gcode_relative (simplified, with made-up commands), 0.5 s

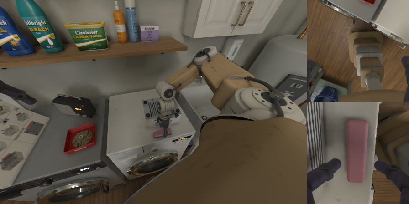R 274 -343 63, 0 0 -100, -86 51 0, 50, tips 0 -34 145, 0 33 146. L 399 95 486, 0 0 -100, 0 -100 0, 126, tips 0 75 146, 0 -74 147. Base. Head -45 44. Camera 74 -61 645, 51 -51 -70, -71 -71 0

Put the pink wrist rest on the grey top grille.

T1 G91 G1 X1.6 Y0.5 Z-0.5 A0.0 B0.0 C0.0 S50.0
